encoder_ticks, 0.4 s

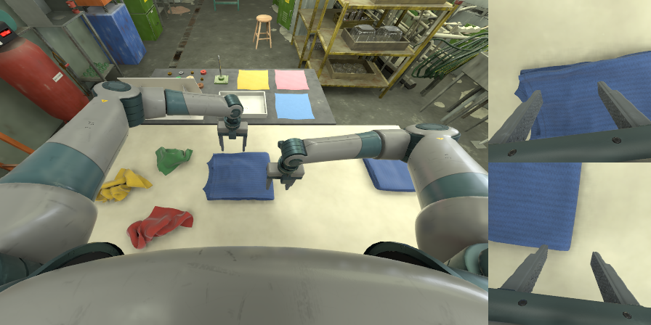R joints 66 39 -100 126 60 -81 92, 415 -148 931, -1 2 -100, -1 -100 -2, 74. L joints 79 16 -106 82 80 -72 69, 625 54 931, 0 4 -100, -1 -100 -4, 95. Torso joints 888. Base. Head 0 58. Camera 126 -1 1598, 53 0 -85, 0 -100 0
2798,2492,913,3487,2730,1128,3094,74,2944,2230,842,2985,2963,1227,2838,95,888,0,0,2048,2047,2707

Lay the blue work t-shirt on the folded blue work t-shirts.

2767,2495,907,3461,2692,1170,3077,62,2924,2109,860,2883,2967,1224,2856,72,888,0,0,2048,2047,2707
